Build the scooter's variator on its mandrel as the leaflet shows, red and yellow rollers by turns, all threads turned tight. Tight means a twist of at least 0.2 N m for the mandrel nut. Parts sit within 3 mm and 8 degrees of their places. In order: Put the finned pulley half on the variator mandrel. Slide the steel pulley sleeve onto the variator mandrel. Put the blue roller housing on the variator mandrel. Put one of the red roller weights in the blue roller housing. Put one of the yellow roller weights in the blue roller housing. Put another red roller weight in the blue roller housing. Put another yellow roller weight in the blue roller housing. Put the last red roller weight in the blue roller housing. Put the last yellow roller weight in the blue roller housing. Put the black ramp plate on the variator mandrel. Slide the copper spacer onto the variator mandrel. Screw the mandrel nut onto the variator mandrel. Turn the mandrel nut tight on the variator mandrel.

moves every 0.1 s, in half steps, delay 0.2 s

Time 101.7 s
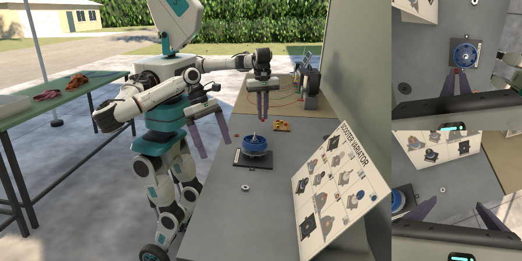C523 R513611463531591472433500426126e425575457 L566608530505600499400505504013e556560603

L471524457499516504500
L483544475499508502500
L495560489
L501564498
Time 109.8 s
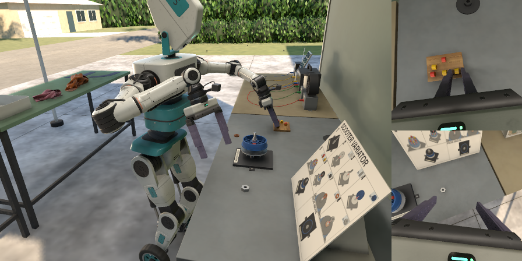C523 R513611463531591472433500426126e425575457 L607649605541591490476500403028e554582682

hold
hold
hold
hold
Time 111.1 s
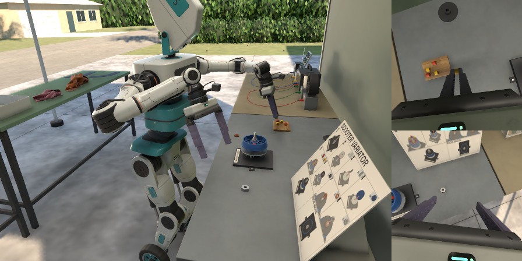C523 R513610463531591472433500426126e425575457 L599629590530595493463505407013e561577670

L453472409505514511500
L454470407505514511500
L452470406505514511500
L452470406505514511500
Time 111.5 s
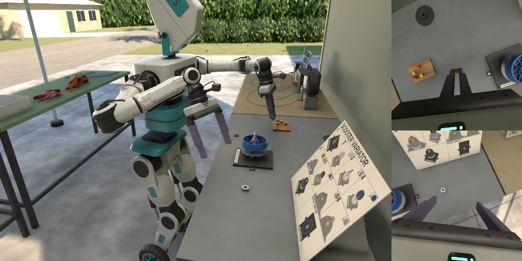C523 R513610463531591472433500426126e425575457 L589623569522597495453506412013e567572649

L453470409505516511500
L453470409504516512500
L452470406502514511500
L454470407503514509500
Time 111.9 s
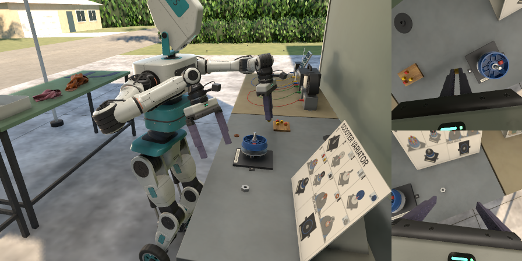C523 R513610463531591472433500426126e425575457 L579616549512599497442505418013e566568626

L453472409503514509500
L457480414501514510500
L463492425499512509500
L477520448499506504500
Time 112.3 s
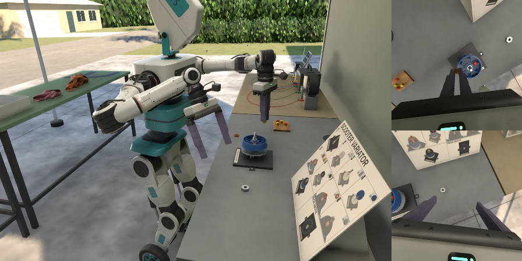C523 R513611463531591472433500426126e425575457 L568610529503600500434502425013e557562604

L487546470500502500500
L494560487
L499562497
L502554501
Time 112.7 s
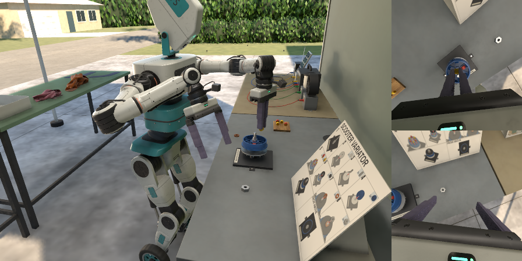C523 R513611463531591472433500426126e425575457 L563616519500600500430500428013e548562591

L503542499
L500528500
L500516500
L500506500
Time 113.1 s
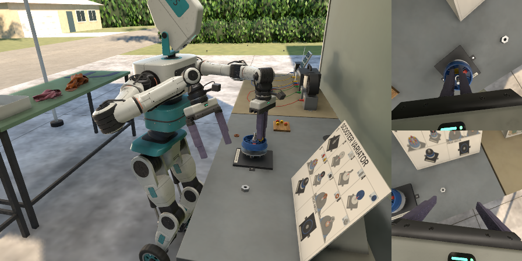C523 R513611463531591472433500426126e425575457 L564627519500600500430500428013e549568592

hold
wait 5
L500508500
L499514502
L499516502
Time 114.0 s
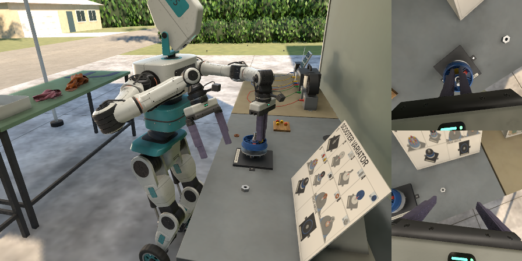C523 R513611463531591472433500426126e425575457 L564628519500600500430500428013e549569592

L500514500
L501512498
L500510500
L500506500
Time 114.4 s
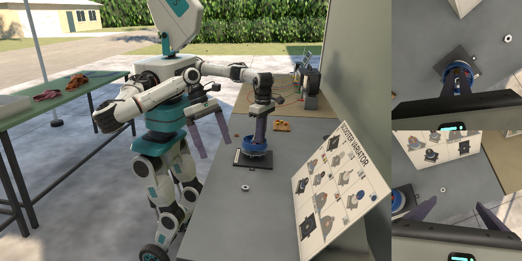C523 R513610463531591472433500426126e425575457 L563631519500600500430500428013e550571592

hold
hold
hold
L500500500500500500510
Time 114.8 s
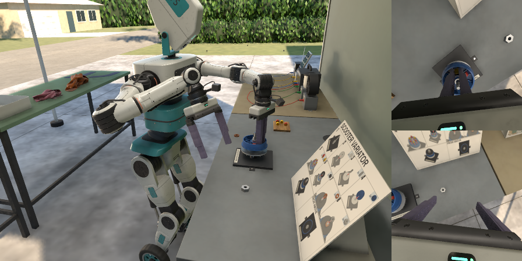C523 R513610463531591472433500426126e425575457 L563633519500600500430500428013e550572592

L500500500500500500503
hold
hold
hold
hold
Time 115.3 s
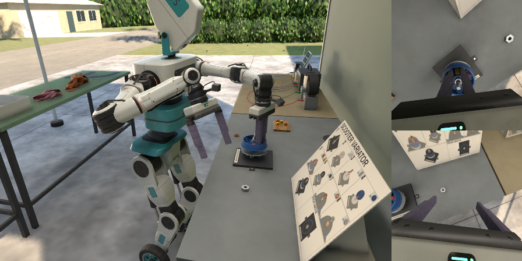C523 R513611463531591472433500426126e425575457 L563633519500600500430500428023e550572592

hold
hold
L500476500
L502452501499498497500
L502432501499494494500
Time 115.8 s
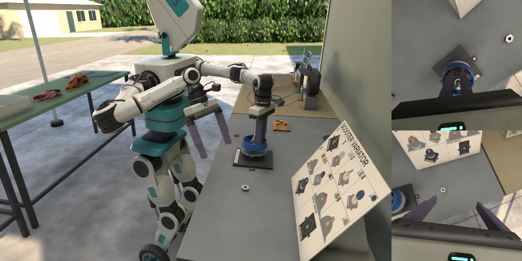C523 R513611463531591472433500426126e425575457 L563632519500600500430500428016e550572592

L506424506497490493512
L519436529497488493500
L535456559498488492500
L546480579497488491500
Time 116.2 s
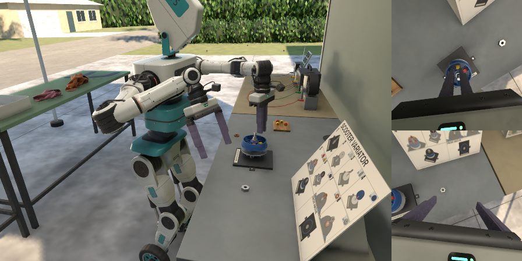C523 R513611463532591472433500426126e425575457 L564617520505600498434502425016e550565593

L552498588497486491500
L552506592497486491500
L552508592497486491500e535518595
L553506593497486491500e527522593
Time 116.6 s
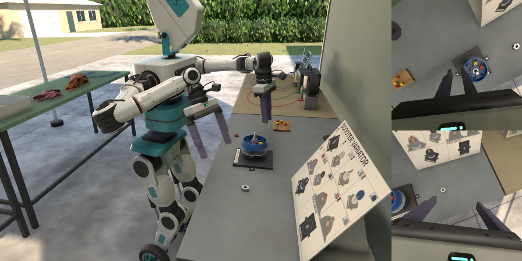C523 R513611463532591472433500426126e425575457 L575614537513599496443504418028e560563610

L555506591497488491500e519514594
L553506590497488491500
L552506592496486492500
L552504592496486492500
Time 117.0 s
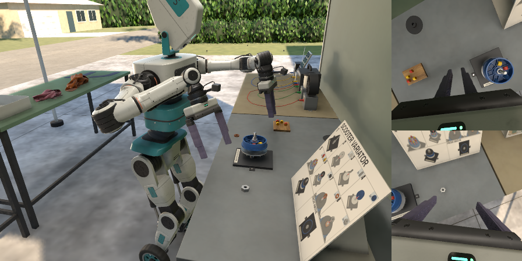C523 R513611463531591472433500426126e425575457 L586615558521598494451505413028e566567632

L552506592497486491500
L553504590495488489500
L553504590494488491500
L553504593494486491500
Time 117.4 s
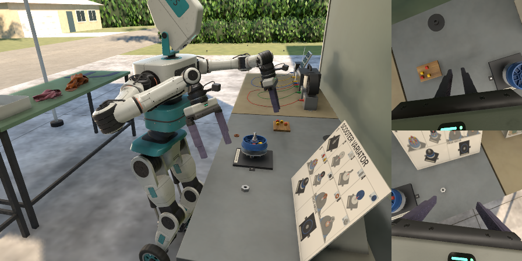C523 R513610463532591472433501426126e425575457 L597616578529596493461505408028e566569652

L552508592494488491500
L553512590492488490500
L552520585492488490500
L544542570496490492500
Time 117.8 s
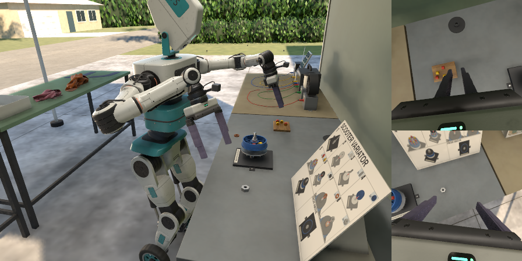C523 R513611463532591472433501426126e425575457 L609617598536593491470502405028e561571671

L532564553498494496500
L521572530
L511568512e493514507
L506556502e498510499
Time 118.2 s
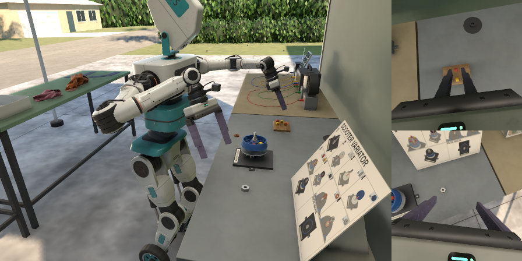C523 R513611463532591472433500426126e425575457 L617628612540591490476500403028e554575684

L501542498e499506502
L500528500e500508500
L501512498
hold
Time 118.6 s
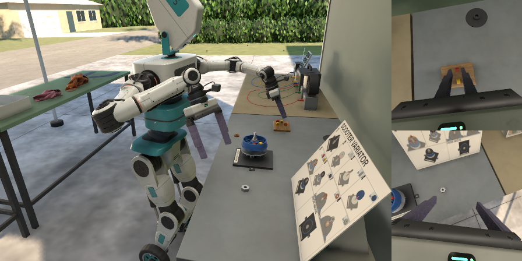C523 R513611463531591472433500426126e425574457 L618639613541591490476500403028e553577684

L500502500
hold
hold
hold
hold
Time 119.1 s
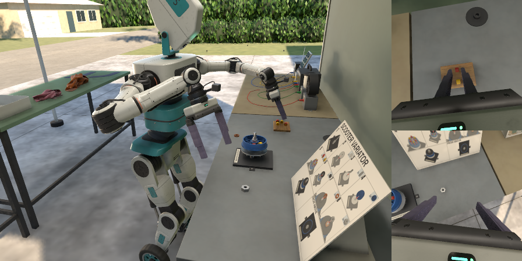C523 R513611463531591472433500426126e425575457 L619640613541591490476500403028e553578684

hold
L503516499
L507532497
L507536497
L505530496
L503522499
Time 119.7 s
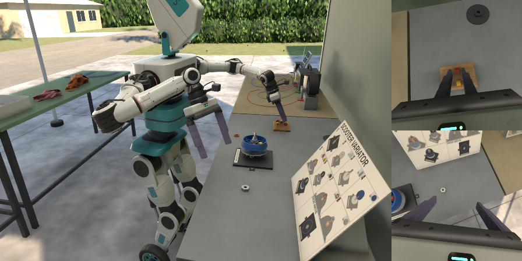C523 R513611463531591472433500426126e425575457 L620645612541591490476500403028e554579684

L503512499500500500472
L502506501
hold
hold
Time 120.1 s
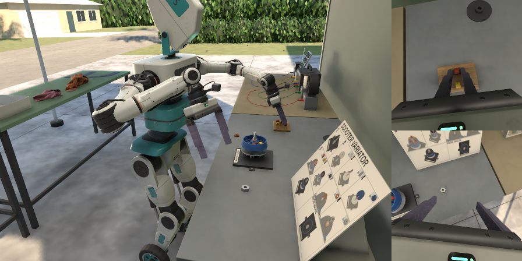C523 R513611463531591472433500426126e425575457 L620649612541591490476500403028e554581683

hold
hold
L498476499499498502500
L496452495499494504500
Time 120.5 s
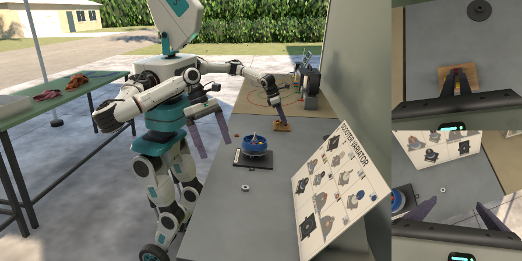C523 R513611463531591472433500426126e425575457 L620649612540591490476500403013e554581683

L488432482499492509500
L477428463498490511500
L461444440498488513500
L449464421498486513500
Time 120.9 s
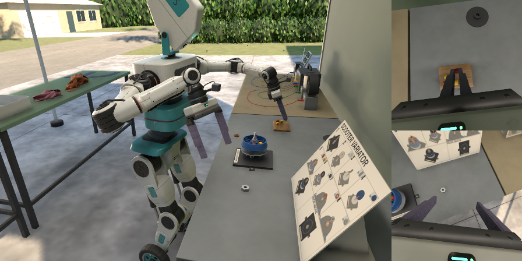C523 R513610463531591472433500426126e425575457 L618638609537592491480498402013e555579681

L445476413499486512500e532490427
L443480412499488512500e528488425
L443482412498488513500e525488418
L443482412500488514500
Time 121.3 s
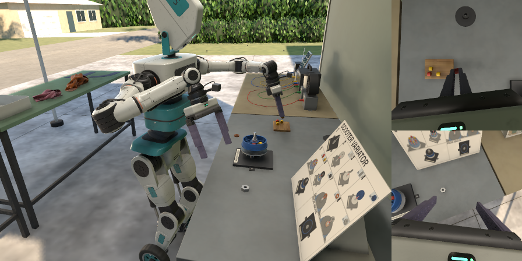C523 R513610463531591472433500426126e425574457 L608630592529595493491496401013e562576669

L443480412498488513500
L442482411499486512500
L443482412499486512500
L443482412499488512500
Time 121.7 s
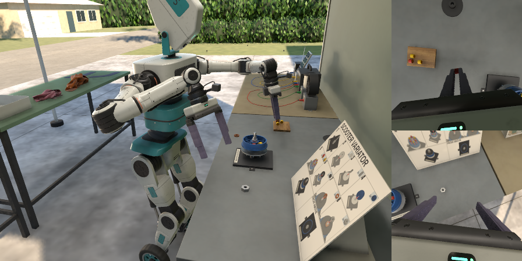C523 R513611463531591472433500426126e425575457 L595626573520598495501495400013e566574651

L443480412499488512500
L442480411501486510500
L442480411502486511500
L444480410502488511500
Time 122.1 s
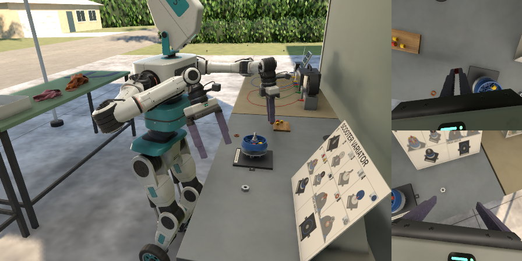C523 R513610463531591472433500426126e425575457 L583622553511599497511496401013e566572631

L447482414501488510500
L449490421499488509500
L460510437500492507500
L472530455499494504500
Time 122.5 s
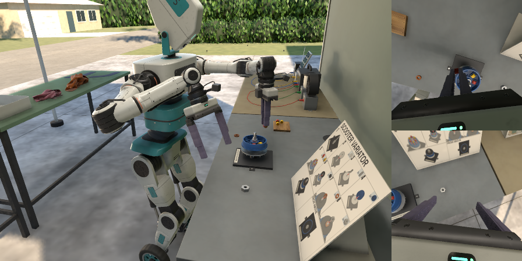C523 R513611463531591472433500426126e425575457 L571618534503600500522499402013e560568609

L485542476
L496544492
L501534498
L500520500
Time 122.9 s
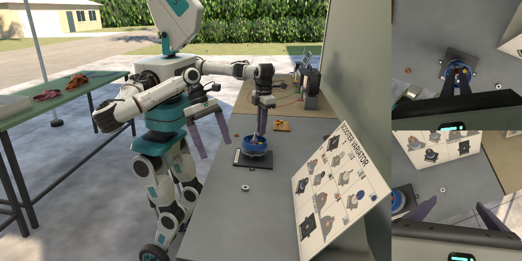C523 R513611463531591472433500426126e425575457 L565624526500600500525500403013e554570599

L500508500
hold
hold
hold
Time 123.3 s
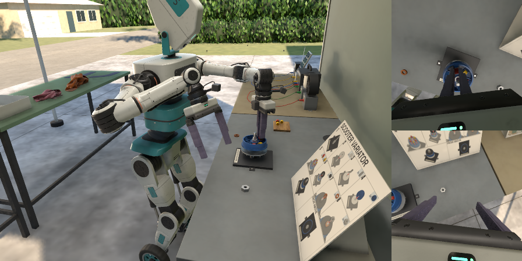C523 R513611463531591472433500426126e425575457 L565628526500600500525499403013e555572600

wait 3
L498506499
L498512499500498500500
L498516499
L500514500
L500512500
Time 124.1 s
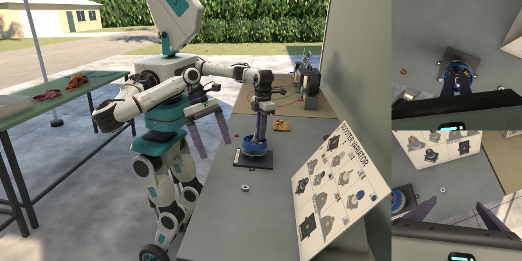C523 R513611463531591472433500426126e425575457 L565630526500600500526500403013e555573600

L501510498
hold
L500502500
hold
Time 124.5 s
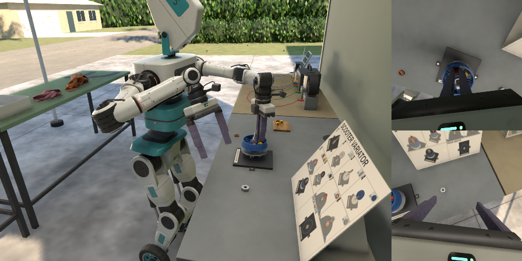C523 R513610463532591472433500426126e425575457 L565632525500600500526499403013e555574600

hold
hold
L500502500500500500510
L500502500500500500503
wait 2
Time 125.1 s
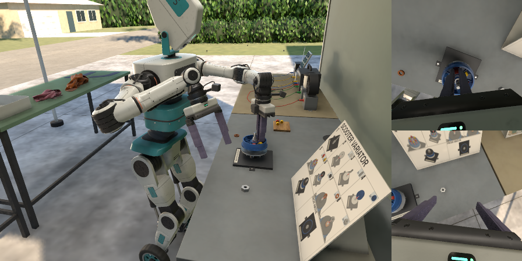C523 R513611463531591472433500426126e425575457 L565632526500600499526499403013e555574600

hold
hold
hold
L500476500
L502450501499502497512
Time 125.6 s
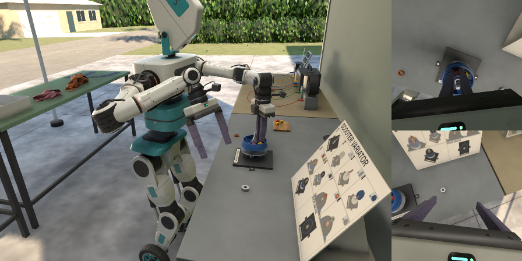C523 R513611463531591472433500426126e425575457 L565633526500600499526499403016e555575600

L506432509499506494500
L512430522498510492500
L527458554499512490500
L540494581498514489500
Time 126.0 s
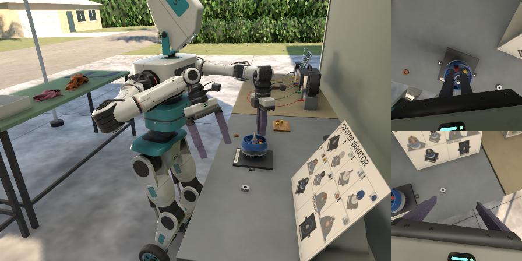C523 R513611463532591472433500426126e425575457 L566623526502600499524498403016e555570600

L546516598498514489500
L546520600501514488500
L546520598501516488500
L546522598501516488500
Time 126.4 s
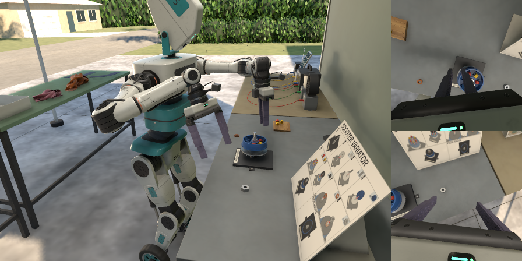C523 R513611463532591472433500426126e425575457 L573619542511599496514495401028e563569618

L546522598501514488500
L546522598503514488500
L546520598503514488500
L546520598502514487500
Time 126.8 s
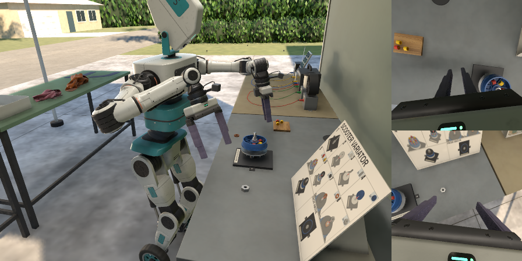C523 R513611463532591472433501426126e425575457 L583624563520598494502493400028e567573641

L545520599501514488500
L545520599503514488500
L544518596503512488500
L543520594502512487500
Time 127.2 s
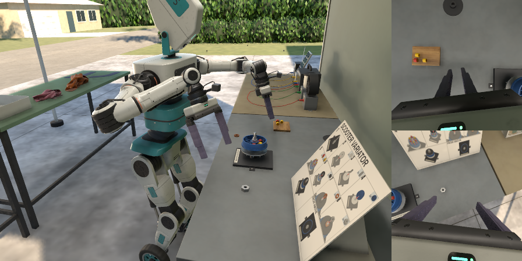C523 R513611463532591472433501426126e425575457 L593628585529595492490495401028e563575664

L543518591502512487500
L538518583502512489500
L531526562503508492500
L525534538502504494500
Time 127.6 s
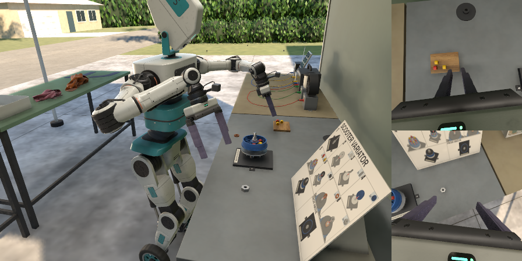C523 R513611463532591472433501426126e425575457 L602632606538592490480498402028e554576684

L517532518
L509524508
L503512502
L500504500
